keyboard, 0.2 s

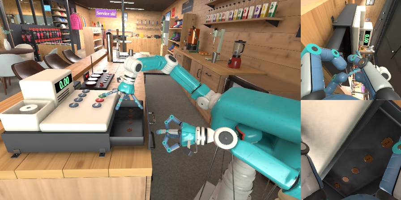R -132 365 736, -27 96 -9, 96 26 -12, 126, tips 0 -105 98, 104 0 100, 0 105 99, -104 0 100. L 50 338 472, -95 14 27, -29 -70 -65, 6, tips 0 0 123, 19 0 91, 0 -19 91, -19 0 91. Camera 432, 2 41 91, 100 -5 0

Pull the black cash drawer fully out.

R> d1 r7 s5 e3 l4 middle 0 -4 7 L> a30 f7 w3
